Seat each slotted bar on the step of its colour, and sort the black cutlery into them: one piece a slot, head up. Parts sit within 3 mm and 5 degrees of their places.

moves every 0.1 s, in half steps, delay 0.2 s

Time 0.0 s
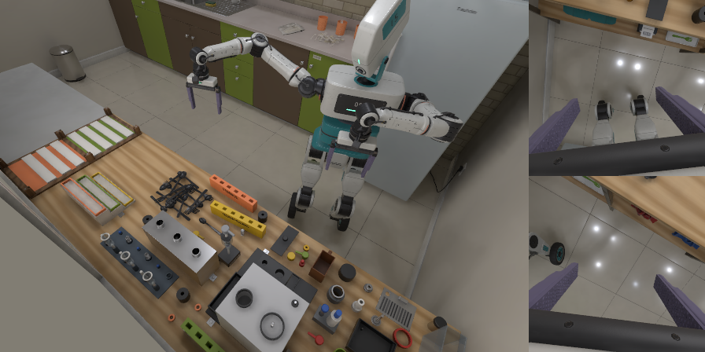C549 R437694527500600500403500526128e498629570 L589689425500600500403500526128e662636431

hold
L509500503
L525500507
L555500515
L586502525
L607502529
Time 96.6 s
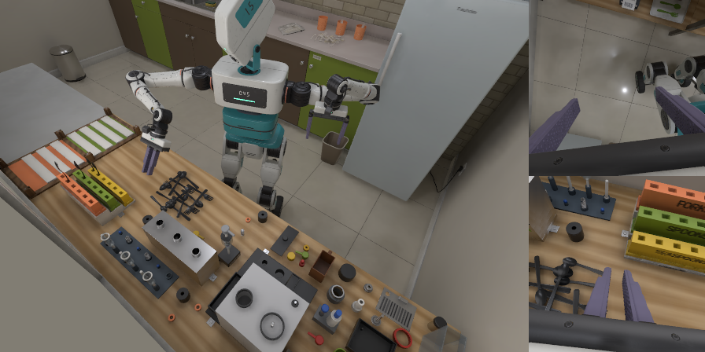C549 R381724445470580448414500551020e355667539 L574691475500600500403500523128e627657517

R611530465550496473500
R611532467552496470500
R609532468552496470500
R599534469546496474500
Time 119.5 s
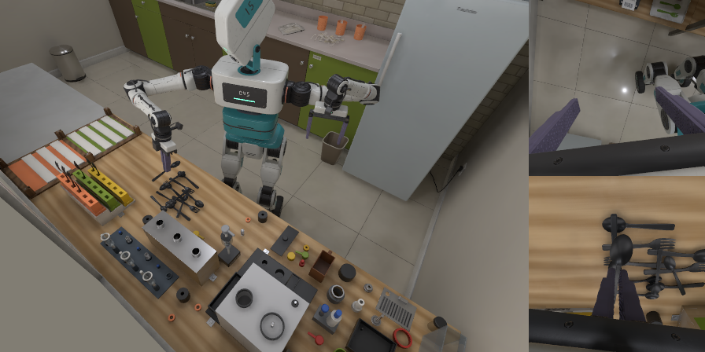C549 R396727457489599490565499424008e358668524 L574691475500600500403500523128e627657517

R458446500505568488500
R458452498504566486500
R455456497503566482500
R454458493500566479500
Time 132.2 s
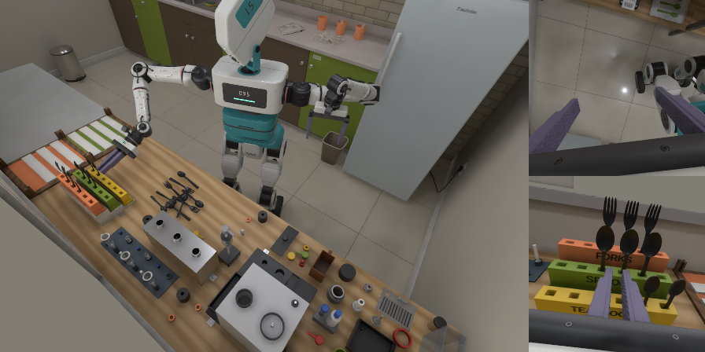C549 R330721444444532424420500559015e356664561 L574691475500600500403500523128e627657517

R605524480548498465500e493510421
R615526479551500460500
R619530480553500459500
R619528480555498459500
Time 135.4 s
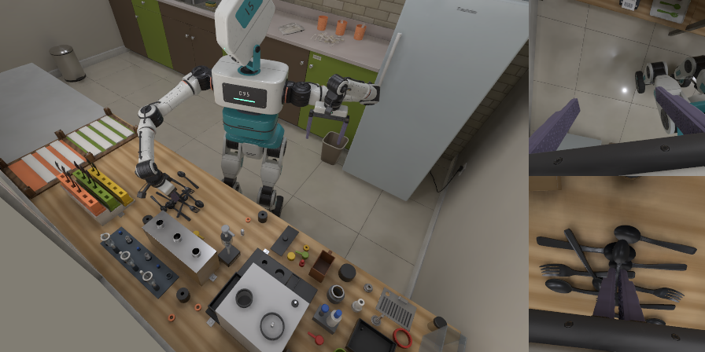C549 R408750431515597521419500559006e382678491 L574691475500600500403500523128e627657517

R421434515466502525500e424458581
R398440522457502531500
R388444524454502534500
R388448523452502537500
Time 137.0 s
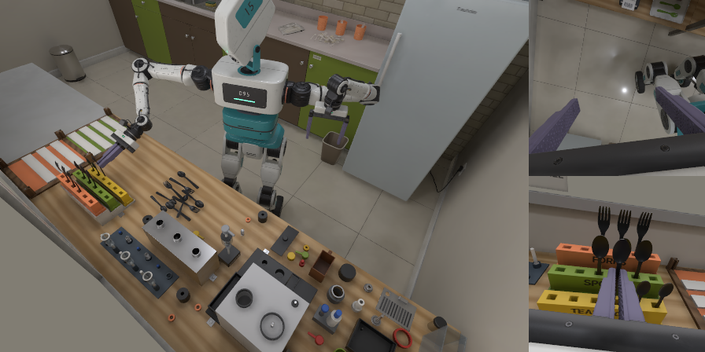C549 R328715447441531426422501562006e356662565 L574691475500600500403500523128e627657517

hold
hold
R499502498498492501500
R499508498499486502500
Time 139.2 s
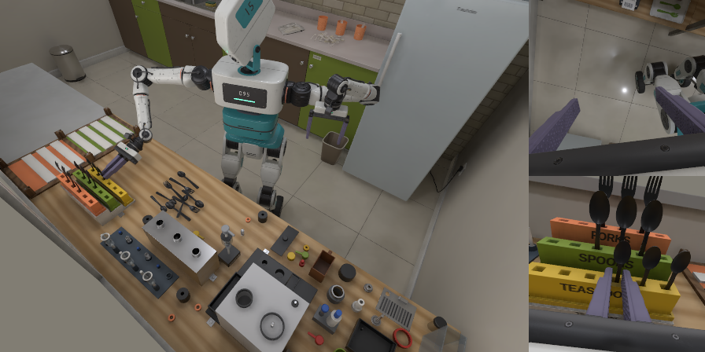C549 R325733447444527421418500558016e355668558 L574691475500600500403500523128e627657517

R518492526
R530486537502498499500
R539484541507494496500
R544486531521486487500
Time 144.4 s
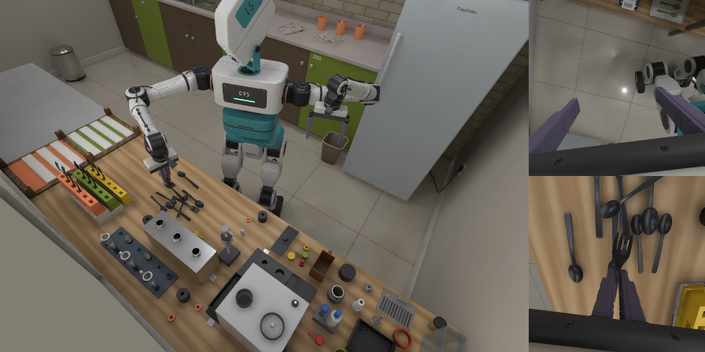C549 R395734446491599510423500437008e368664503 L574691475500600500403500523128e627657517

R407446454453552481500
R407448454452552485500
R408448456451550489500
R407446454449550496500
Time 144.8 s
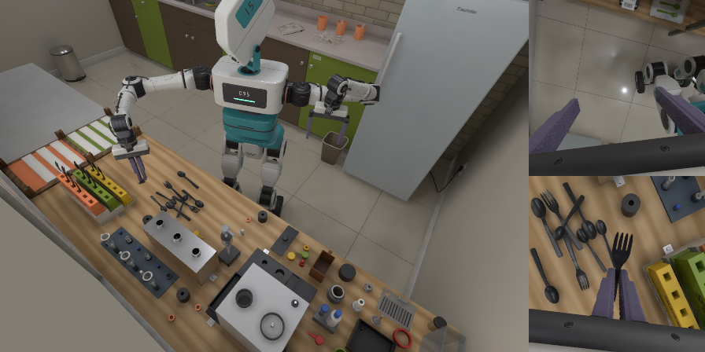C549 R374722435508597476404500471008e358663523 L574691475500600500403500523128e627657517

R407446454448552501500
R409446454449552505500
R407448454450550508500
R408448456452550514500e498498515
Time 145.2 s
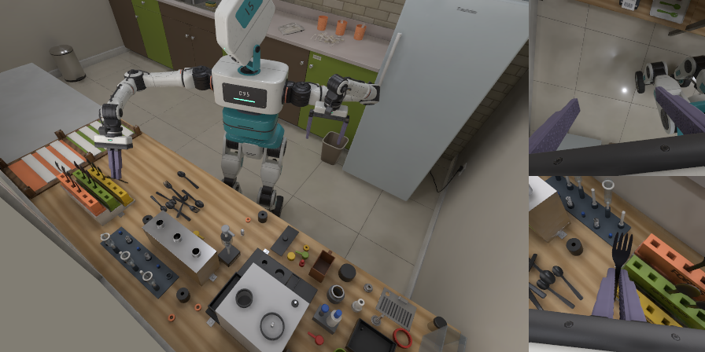C549 R354710425493580441401500511008e355664539 L574691475500600500403500523128e627657517

R412450457453548518500
R426460461460542520500
R441476469470534517500
R463494480481522512500
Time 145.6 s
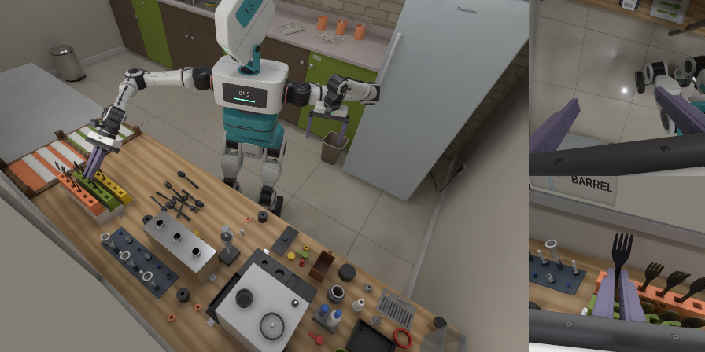C549 R334699416462554425411500546008e355664542 L574691475500600500403500523128e627657517

R483512491492512507500
R493514498
R498506499499502502500
hold
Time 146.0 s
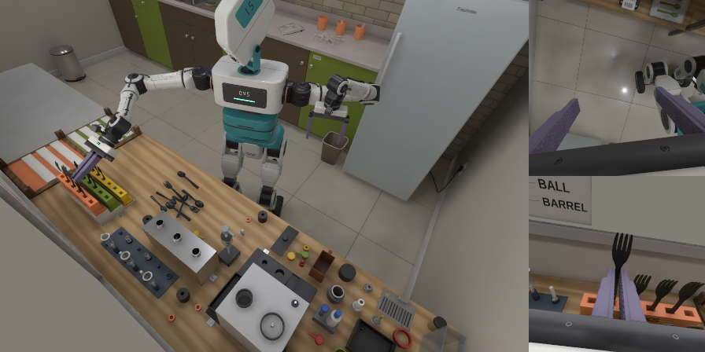C549 R327698412447541425418501558008e355667537 L574691475500600500403500523128e627657517

R502502499
R502502499502500499500
R502508499502504499500
R502514499500508500500
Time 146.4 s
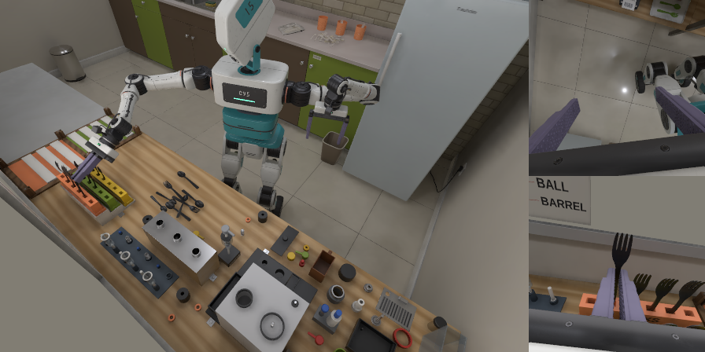C549 R327699412447540426419500558008e355668537 L574691475500600500403500523128e627657517

R500522500
R499530498
R499542498
R500550500
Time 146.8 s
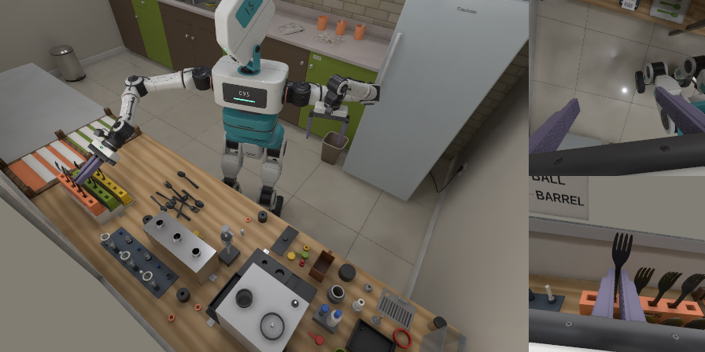C549 R327703412444540428421500561008e356669535 L574691475500600500403500523128e627657517

R500546500
R500536500
R498520501
hold
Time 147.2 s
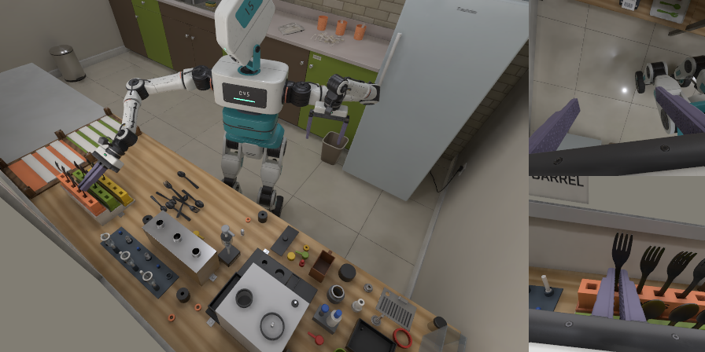C549 R327713412444540428421500561008e356672534 L574691475500600500403500523128e627657517

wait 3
R500502500502500499510
R500502500502500499507
hold
hold
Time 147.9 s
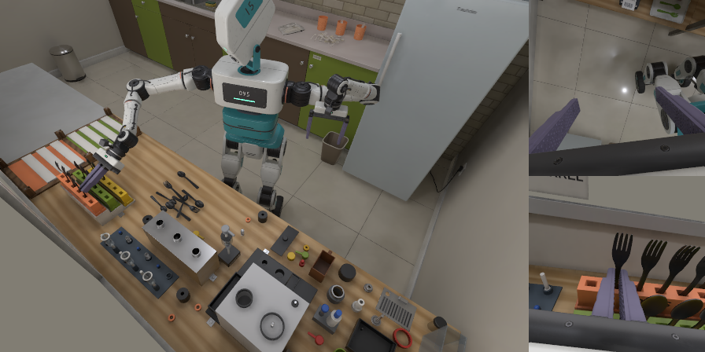C549 R327714412444540428421500561008e357673534 L574691475500600500403500523128e627657517

hold
hold
R506494507
R515488516
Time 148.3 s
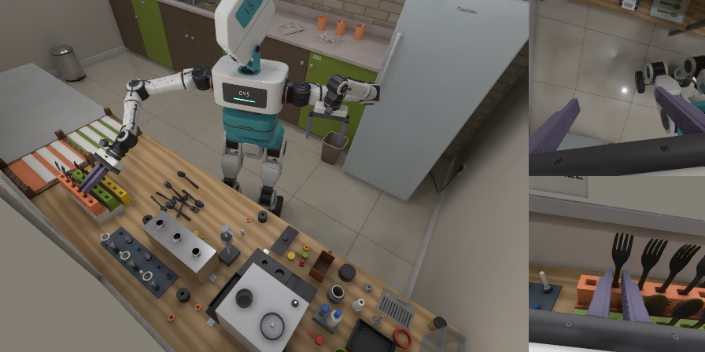C549 R327714412444541428421500561015e357673534 L574691475500600500403500523128e627657517

R526484530
R537482541503496497500
R555490538510486493505
R573506529521474486500
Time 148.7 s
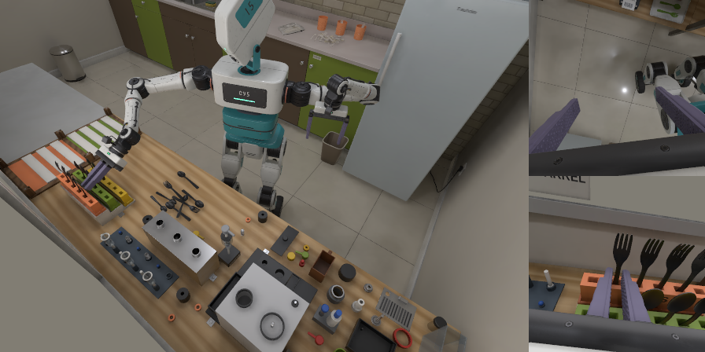C549 R331712415444541428421500561015e356672537 L574691475500600500403500523128e627657517

R591524519534462482500
R605532515542452479500
R612534513544448481500e499482482
R614534512546446486500
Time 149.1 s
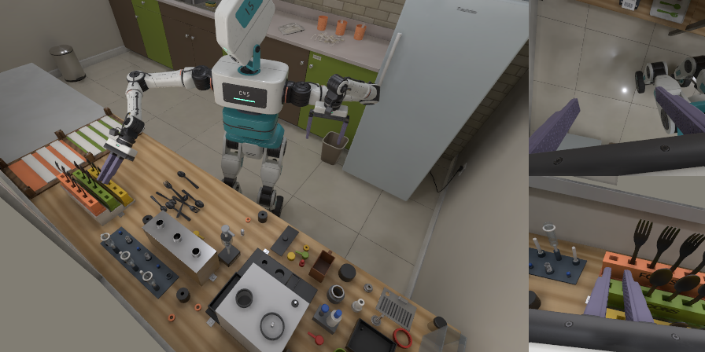C549 R346713422462557427411499546020e355667545 L574691475500600500403500523128e627657517

R614536512550446492500
R614538512551448495500
R614534512550448500500
R613534515549448504500
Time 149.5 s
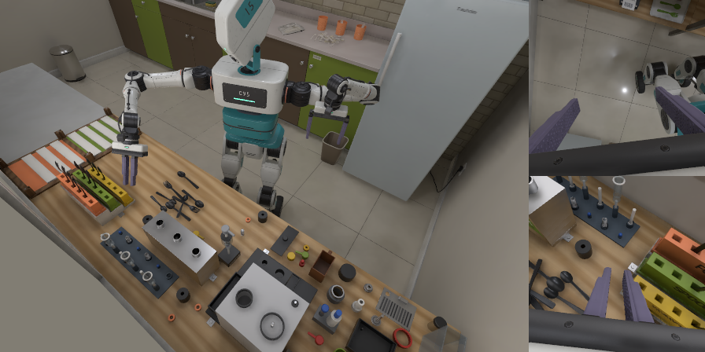C549 R370721426495582444400499507020e355665537 L574691475500600500403500523128e627657517

R611536515549448511500e545494385
R610536513546448516500e562494378
R610536513544450521500e578496377 Le500502500
R609538516541450526500e597500378
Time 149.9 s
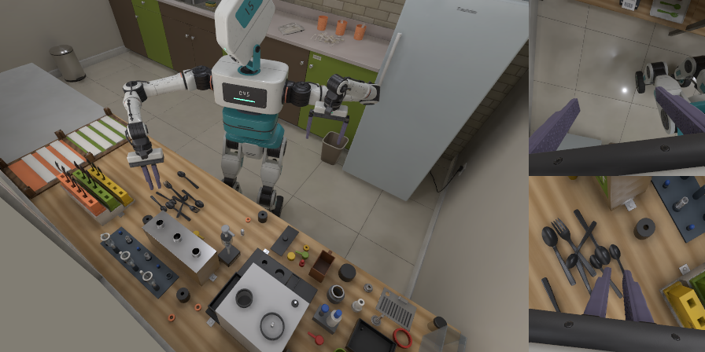C549 R395729429507598479405500467020e363665513 L574691475500600500403500523128e627657517

R600536512535454527500e601504397
R584540511528460523500
R560540507520472517500
R532536503509486510500
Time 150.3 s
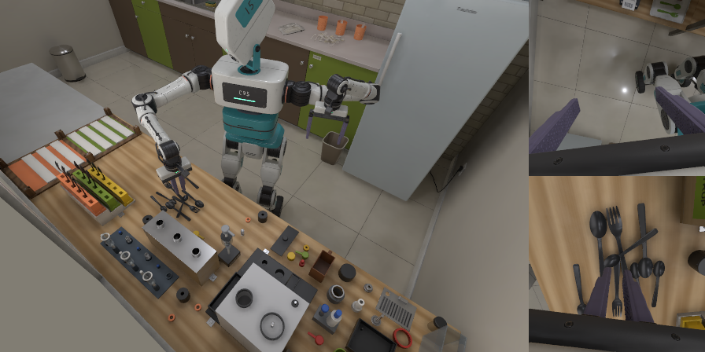C549 R419737432491599510424500434020e383665488 L574691475500600500403500523128e627657517

R513526502503494503500
R504512501
hold
hold
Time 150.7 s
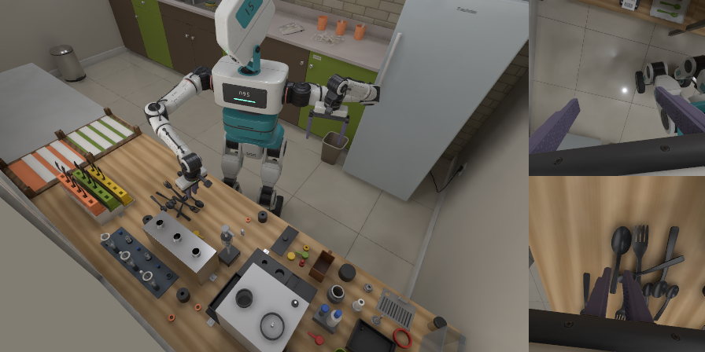C549 R427744434480596518435500424020e395669480 L574691475500600500403500523128e627657517

hold
R499514498
R499528498498500501500
R498534501
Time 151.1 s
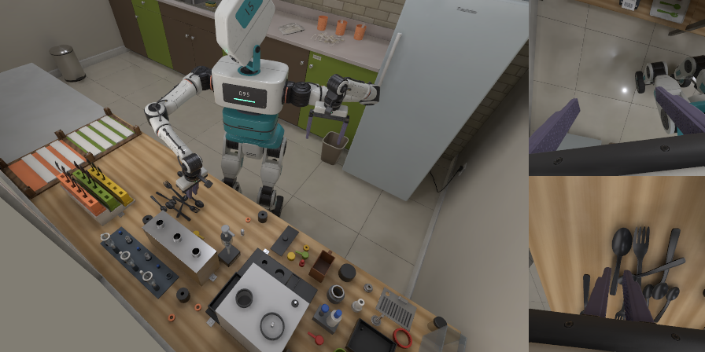C549 R427745434480596517435500424020e394669480 L574691475500600500403500523128e627657517

R500530500498500501480
R500518500
R500506500
hold
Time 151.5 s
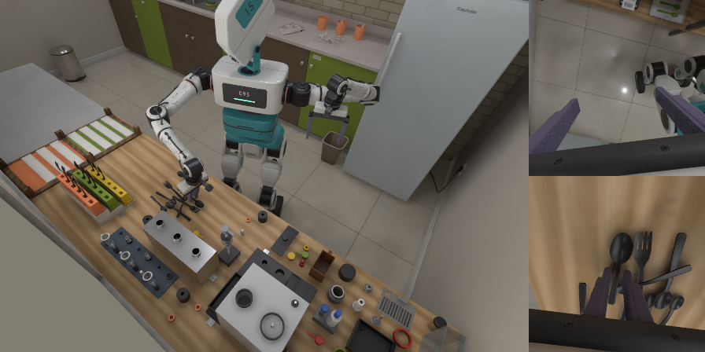C549 R427752434480596517435499424020e395672480 L574691475500600500403500523128e627657517

hold
hold
R500498500
R500484500
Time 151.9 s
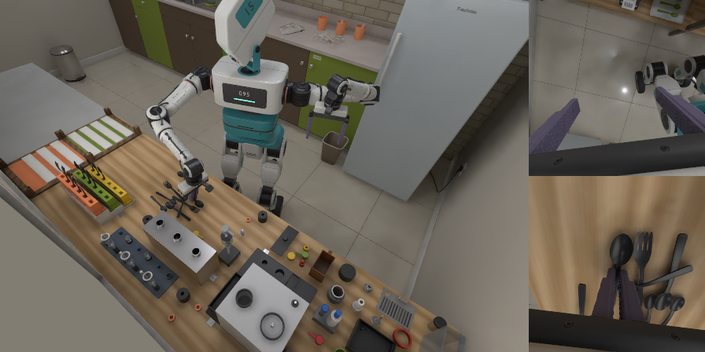C549 R427752434480596516435499424008e395672480 L574691475500600500403500523128e627657517

R498468499499502498500
R482452497496508493500
R462444497488518487500e440466536
R436444494477530478500
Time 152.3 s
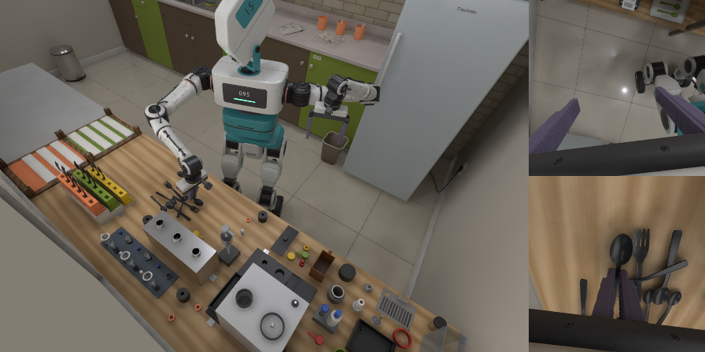C549 R427747433481597516434499425008e394671481 L574691475500600500403500523128e627657517

R414450492469540472500
R402454491462544471500
R397456491457546475500
R397456489454546478500
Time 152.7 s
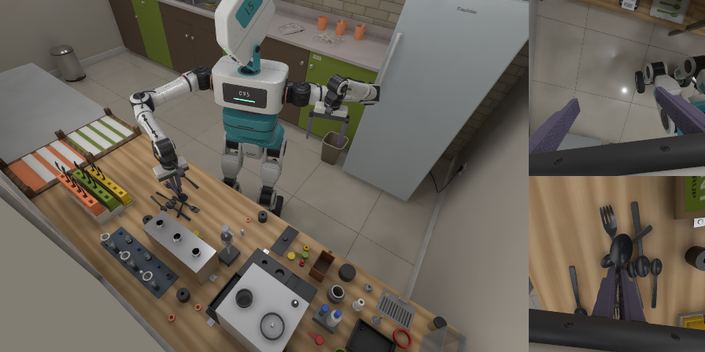C549 R411735432500600498417499444008e376666494 L574691475500600500403500523128e627657517

R395456489453546483500
R395456489450548487500
R397454489450548492500
R397454489449546496500
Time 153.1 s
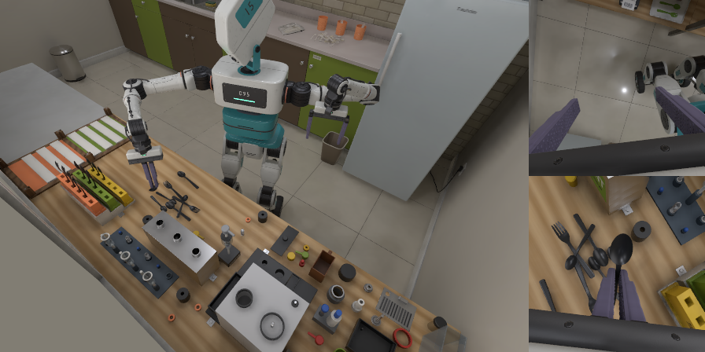C549 R388726429508592462403499477008e359666523 L574691475500600500403500523128e627657517

R394456487448546501500
R395456489450548506500
R397454491451548510500
R401456490452546514500
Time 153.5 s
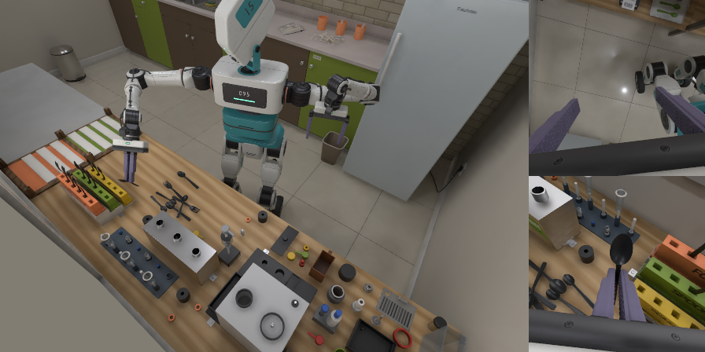C549 R364716427490570429401500514008e355665546 L574691475500600500403500523128e627657517

R405458488455542517500
R416466489461538518500
R431478493470532517500e499510475
R457496496479522513500e501512475
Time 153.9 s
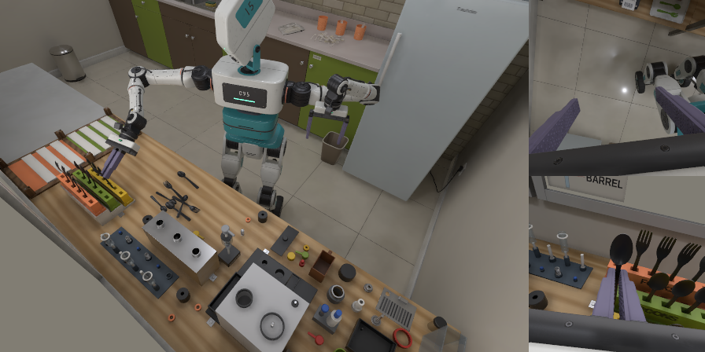C549 R343706424459541419411500545008e355666552 L574691475500600500403500523128e627657517

R478510496490512507500
R491516498497504503500
hold
hold
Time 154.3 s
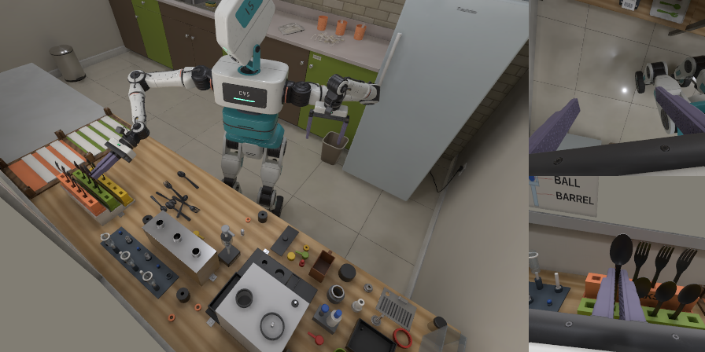C549 R335707423445527421418500557008e355669547 L574691475500600500403500523128e627657517

hold
R500500500500498500500
R501504502501496502500
R501506502
R500508500
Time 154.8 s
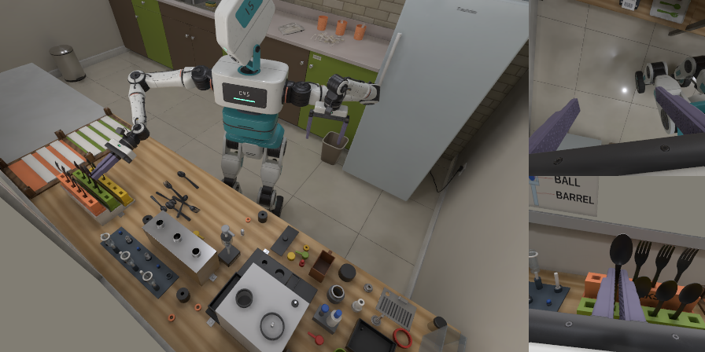C549 R335707423446526420417500556008e355669547 L574691475500600500403500523128e627657517

R499518498
R501530498
R502542499
R498548501
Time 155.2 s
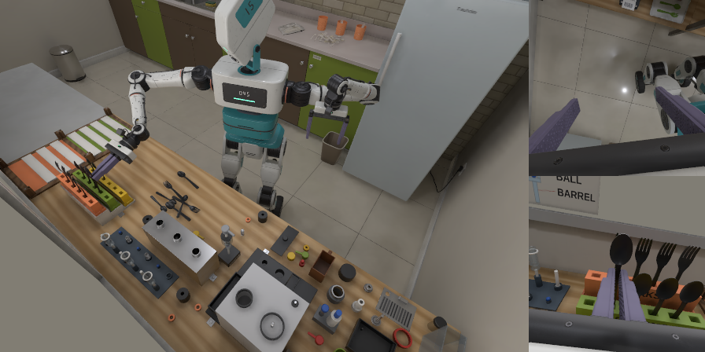C549 R335709423446526420417499555008e355670547 L574691475500600500403500523128e627657517

R498546501
R499538498
R500520500
R500506500
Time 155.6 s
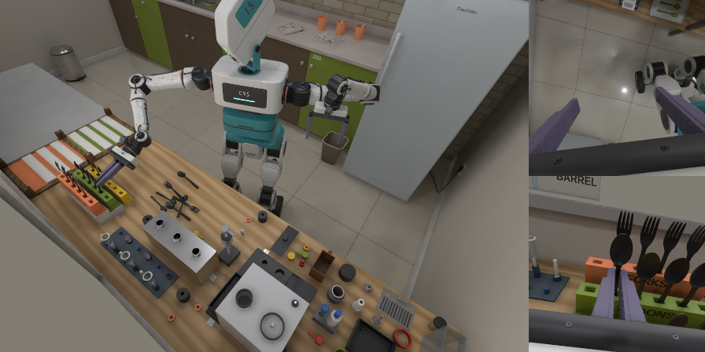C549 R335719423446526420417499555008e355673545 L574691475500600500403500523128e627657517

hold
hold
R500500500500500500510
R500500500500500500507
hold
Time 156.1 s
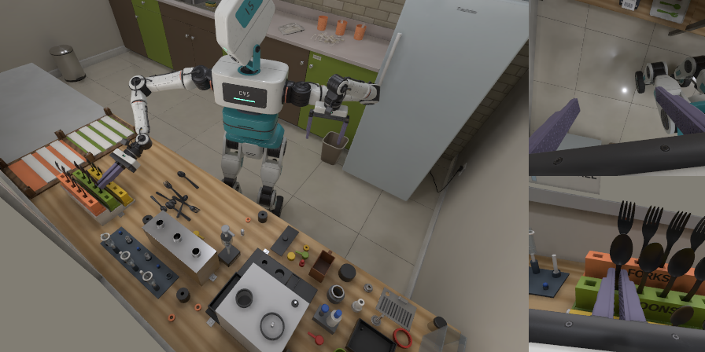C549 R335722423446526420417499555008e356674544 L574691475500600500403500523128e627657517

hold
hold
hold
R506498507
R514492521
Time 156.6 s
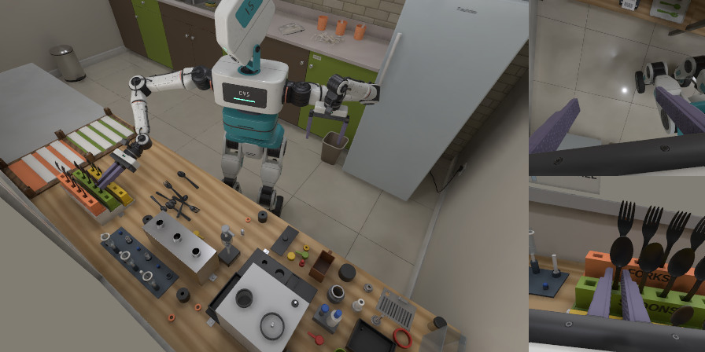C549 R335722423446526420417499555015e356674544 L574691475500600500403500523128e627657517

R525488534502498499500
R533488542505496496500
R539496534514488492505
R542510517529474485500
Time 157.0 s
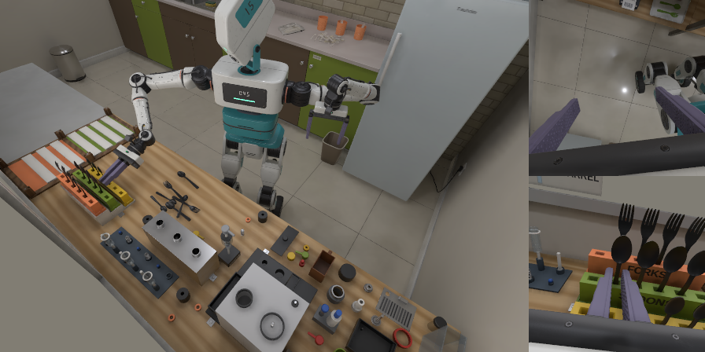C549 R339720428447527419416499554015e355672548 L574691475500600500403500523128e627657517

R545516503537466483500
R543514496535468485500
R538512493534470488500
R536516494536468487500
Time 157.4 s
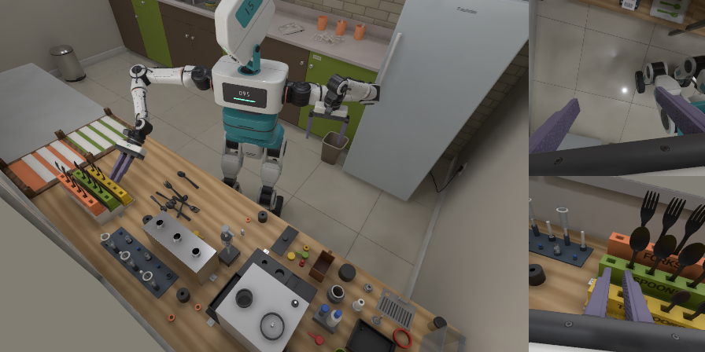C549 R348722432467549420407498537020e355666556 L574691475500600500403500523128e627657517

R540518493541466490500
R543520491546464493500
R552522491551460495500e500502421
R556524492554456499500e507498396
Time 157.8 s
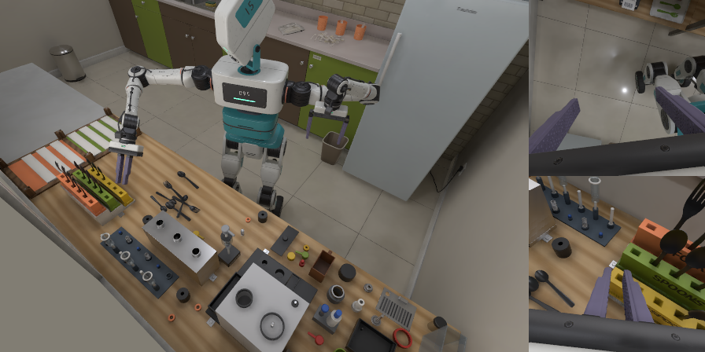C549 R356725430489573432401498514020e355665552 L574691475500600500403500523128e627657517

R558524491555454503500
R558524491557452508500
R556524492556454515500
R554524492554456520500
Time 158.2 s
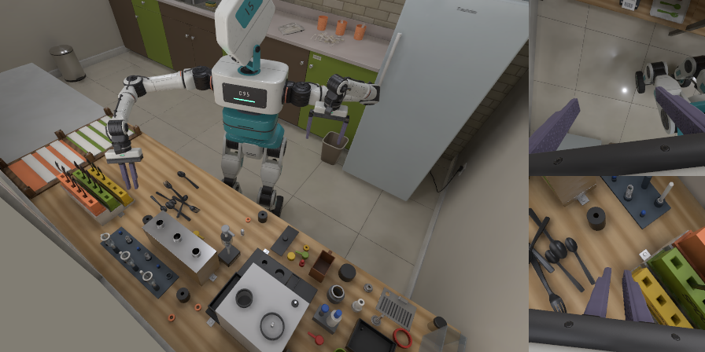C549 R368730428506594466402499479020e357666530 L574691475500600500403500523128e627657517

R554524492551456525500
R553524491550454529500
R550528492545456533500
R546534493539462532500
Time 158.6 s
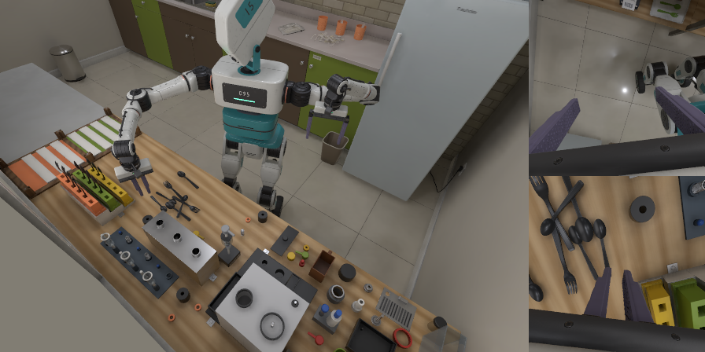C549 R381735427495600507416500446020e371665500 L574691475500600500403500523128e627657517

R532536495526474524500
R518536497512486513500
R506524498504494505500
hold
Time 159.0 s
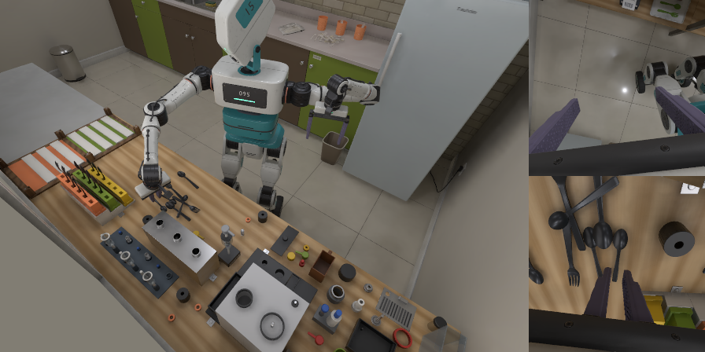C549 R389742425472592527432501427020e394668480 L574691475500600500403500523128e627657517

hold
R500502500
hold
R500512500
R502524499
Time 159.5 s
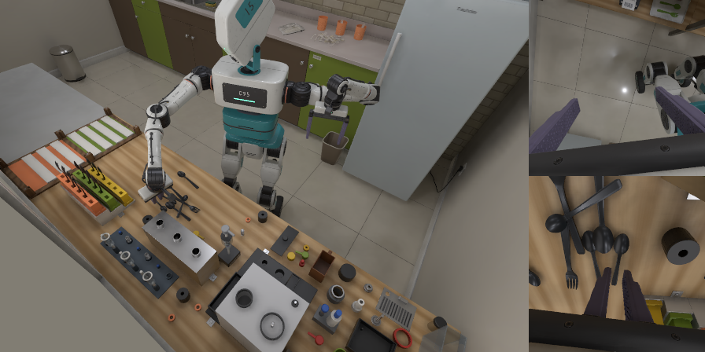C549 R390745425470591528433500426020e396670479 L574691475500600500403500523128e627657517

R502534499501500502500
R500536500499500502480
R500524500
hold
